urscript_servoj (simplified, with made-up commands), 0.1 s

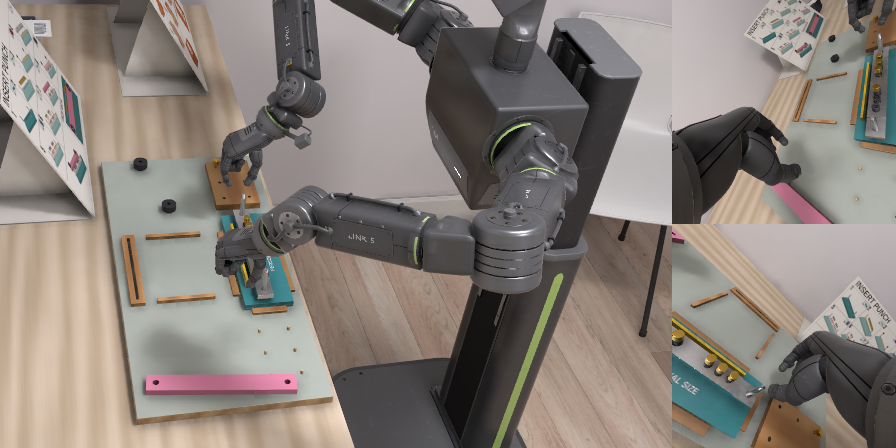R joints 114 36 -127 128 49 -64 106, 473 -109 122, 2 0 -100, 100 -1 2, 11, tips 13 23 105, 13 56 105, 5 37 62, -8 34 55, -18 33 50. L joints 117 56 -125 108 95 -38 8, 536 199 172, 1 0 -100, -76 64 -1, 18, tips 12 -18 104, 13 -60 106, 6 -37 62, -9 -34 55, -18 -33 50. Torso joints 689. Base. Camera 827 1305 1208, -29 -73 -62, -96 26 14
right: servoj([1.9884, 0.6312, -2.2227, 2.2284, 0.8575, -1.1232, 1.8479])
right: rq_move(220)
right: set_thumb([0.013, 0.023, 0.105])
right: set_index([0.013, 0.056, 0.105])
right: set_middle([0.005, 0.037, 0.062])
right: set_ring([-0.008, 0.034, 0.055])
right: set_little([-0.018, 0.033, 0.050])
left: servoj([2.0432, 0.9815, -2.1744, 1.8783, 1.6637, -0.6557, 0.1477])
left: rq_move(198)
left: set_thumb([0.012, -0.018, 0.104])
left: set_index([0.013, -0.060, 0.106])
left: set_middle([0.006, -0.037, 0.062])
left: set_ring([-0.009, -0.034, 0.055])
left: set_little([-0.018, -0.033, 0.050])
set_torso([0.689])
set_base([0.000, 0.000, 0.0000])

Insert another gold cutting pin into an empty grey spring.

right: servoj([1.9788, 0.9330, -2.2310, 2.2610, 0.8235, -1.0682, 1.5909])
left: servoj([2.0452, 0.9815, -2.1741, 1.8787, 1.6641, -0.6578, 0.1481])
left: set_thumb([0.012, -0.019, 0.104])
left: set_index([0.012, -0.060, 0.105])
